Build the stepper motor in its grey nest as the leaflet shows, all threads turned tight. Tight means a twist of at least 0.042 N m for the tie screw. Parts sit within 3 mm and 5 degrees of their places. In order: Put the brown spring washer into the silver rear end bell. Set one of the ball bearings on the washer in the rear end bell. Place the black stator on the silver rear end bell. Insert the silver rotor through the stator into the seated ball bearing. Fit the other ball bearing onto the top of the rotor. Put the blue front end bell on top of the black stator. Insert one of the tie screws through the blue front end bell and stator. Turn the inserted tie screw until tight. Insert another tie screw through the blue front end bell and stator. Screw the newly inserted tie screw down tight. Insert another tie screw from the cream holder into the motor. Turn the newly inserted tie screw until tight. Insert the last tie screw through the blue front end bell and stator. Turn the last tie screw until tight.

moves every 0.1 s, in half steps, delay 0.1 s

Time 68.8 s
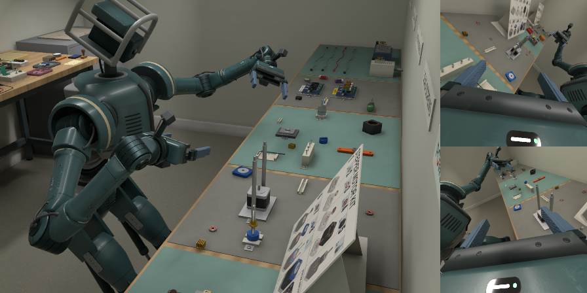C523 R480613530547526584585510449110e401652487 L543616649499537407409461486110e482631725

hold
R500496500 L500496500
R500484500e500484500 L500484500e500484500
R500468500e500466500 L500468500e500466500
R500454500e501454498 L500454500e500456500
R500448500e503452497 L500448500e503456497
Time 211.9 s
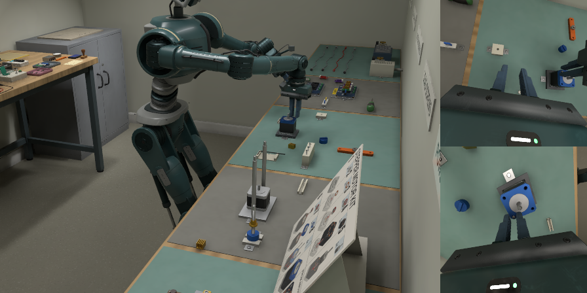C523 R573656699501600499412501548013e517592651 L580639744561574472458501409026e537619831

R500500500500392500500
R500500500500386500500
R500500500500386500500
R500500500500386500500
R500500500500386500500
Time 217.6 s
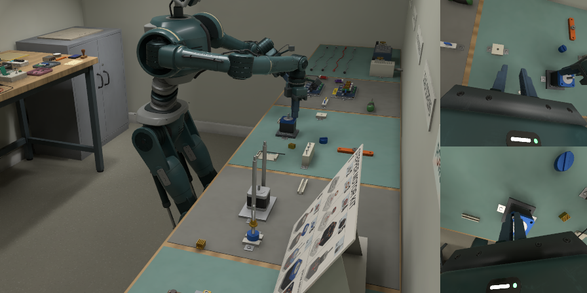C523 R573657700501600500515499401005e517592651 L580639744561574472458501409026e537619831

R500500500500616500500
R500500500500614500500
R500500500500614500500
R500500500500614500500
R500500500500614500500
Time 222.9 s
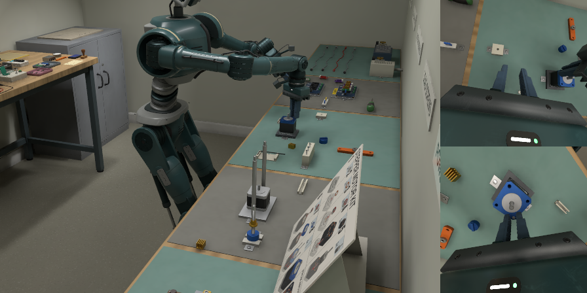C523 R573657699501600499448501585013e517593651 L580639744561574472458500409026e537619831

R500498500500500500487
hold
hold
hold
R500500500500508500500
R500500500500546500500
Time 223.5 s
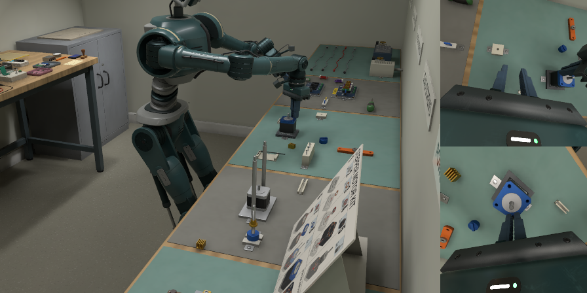C523 R573657699501600499448501586005e517593651 L580639744561574472458500409026e537619831

R500500500500588500500
R500500500500610500500
R500500500500614500500
R500500500500614500500e500492500
R500500500500614500500
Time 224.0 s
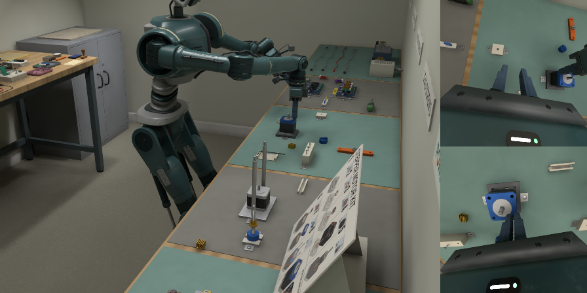C523 R573657699501600500529500596005e517593651 L580639744561574472458501409026e537619831

R500500500500614500500
R500500500500614500500
R500500500500616500500
R500500500500614500500
R500500500500614500500
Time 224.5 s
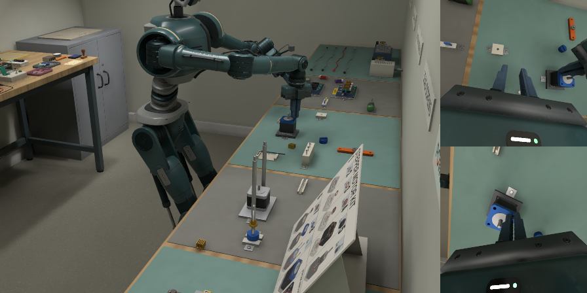C523 R573657700501600500597499524005e517592651 L580639744561574472458500409026e537619831

R500500500500614500500
R500500500500614500500
R500500500500614500500
R500500500500614500500
R500500500500614500500
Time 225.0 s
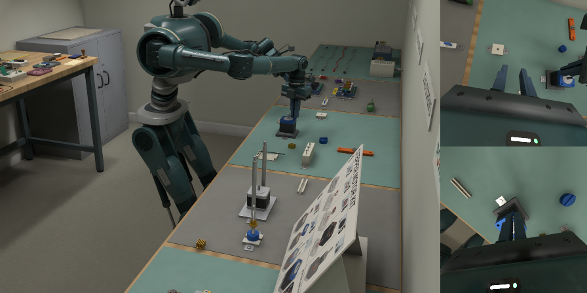C523 R573657700501600500570499429005e517592651 L580639744561574472458501409026e537619831

R500500500500616500500
R500500500500616500500
R500500500500614500500
R500500500500614500500
R500500500500614500500
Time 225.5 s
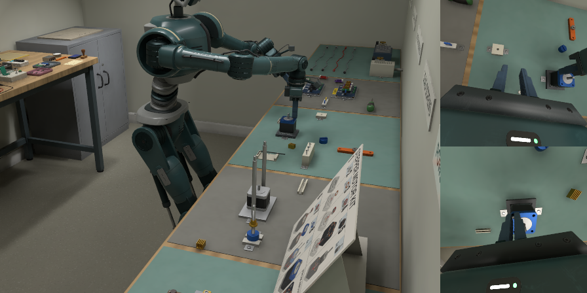C523 R573657700501600499473500404005e517592651 L580639744561574472458501409026e537619831

R500498500500614500500
R500498500500614500500
R500498500500614500500
R500498500500614500500
R500498500500614500500
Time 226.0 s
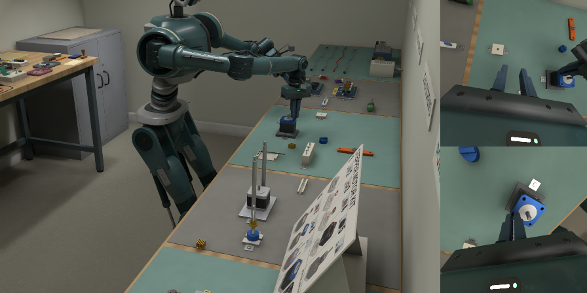C523 R573657699501600499403501474005e517593651 L580639744561574472458500409026e537619831

R500498500500614500500
R500498500500608500500
R500500500500568500500
R500500500500526500510
R500500500500506500508
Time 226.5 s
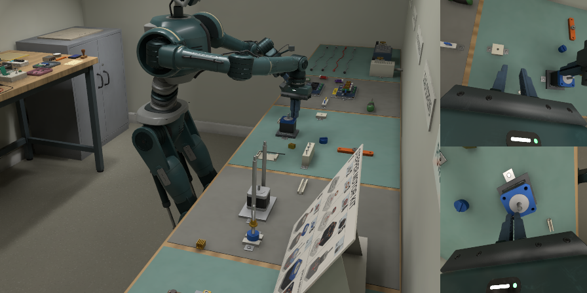C523 R573657699501600499415501552005e517593651 L580639744561574472458500409026e537619831

hold
hold
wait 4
R500500500500494500500
R500500500500466500500
R500500500500436500500
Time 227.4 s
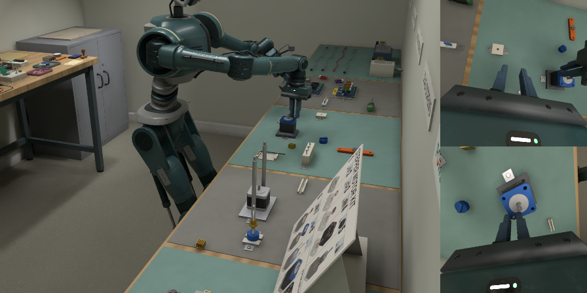C523 R573657699501600499415501552013e517593651 L580639744561574472458500409026e537619831

R500500500500422500500
R500500500500424500500
R500500500500450500500
hold
hold
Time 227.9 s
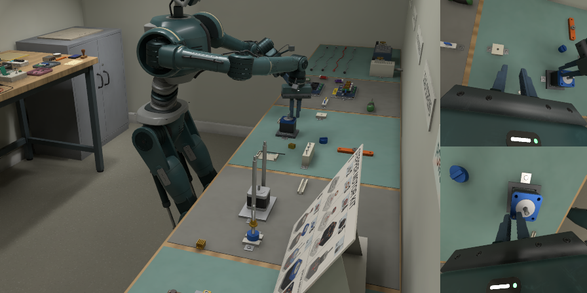C523 R573657699501600499400501497013e517593651 L580639744561574472458501409026e537619831

R500500500500500500487
hold
hold
hold
hold
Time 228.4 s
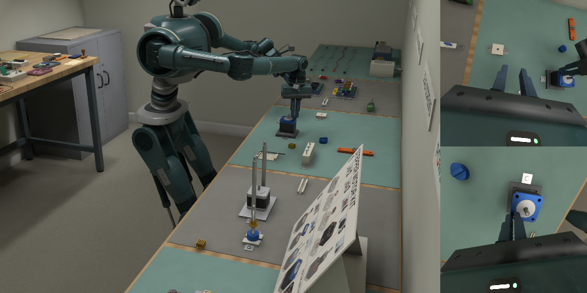C523 R573657699501600499400501496005e517593651 L580639744561574472458500409026e537619831

hold
R500500500500534500500
R500500500500566500500
R500500500500580500500
R500500500500576500500
R500500500500550500500
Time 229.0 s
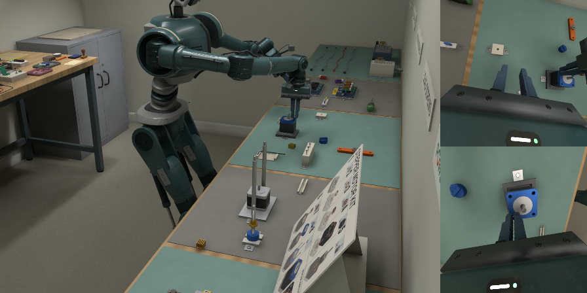C523 R573657699501600499406501533005e517593651 L580639744561574472458500409026e537619831

R500500500500518500510
R500500500500504500508
R500500500500500500500
hold
hold
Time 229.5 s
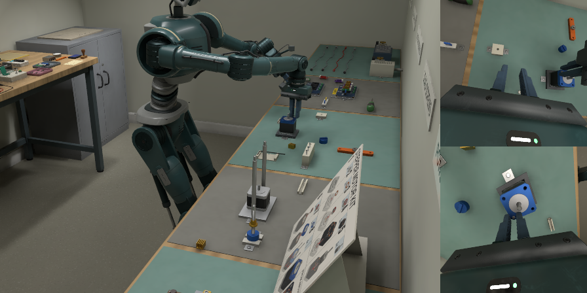C523 R573657699501600499415501553013e517593651 L580639744561574472458500409026e537619831

hold
R500492500500478500505
R500484500500454500500
R501472492500444500500
R502466479500444500500
R503468458500444500500
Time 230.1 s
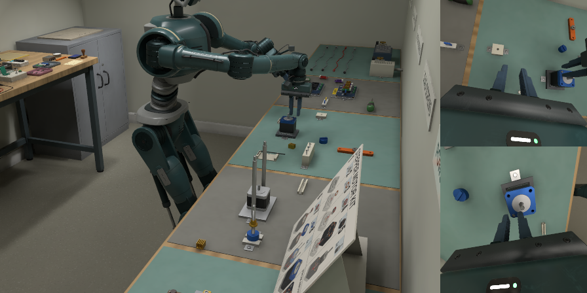C523 R573654699501600499404501529018e516591651 L580639744561574472458500409026e537619831

R505480439500444500500
R507490424500444500500
R507496418500444500500
R507500414500444500500
R507500414500444500500
